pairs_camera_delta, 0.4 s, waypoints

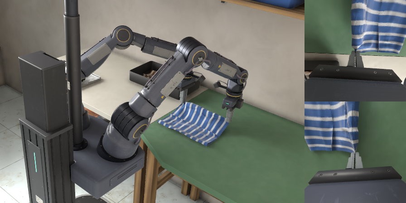R 347 80 1670, -6 87 49, 57 -38 73, 2. L 150 -8 1802, -6 87 49, -67 33 -67, 2. Base. Camera 919, 7 -87 -49

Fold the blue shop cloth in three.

R: position x=-22 y=-11 z=-37 rotation rx=+1.7 ry=+2.2 rz=-0.8 grip=-2 | L: position x=-21 y=-11 z=-37 rotation rx=+2.0 ry=+0.0 rz=-1.7 grip=-2 | base forward=+0 left=+0 turn_left=+0.0
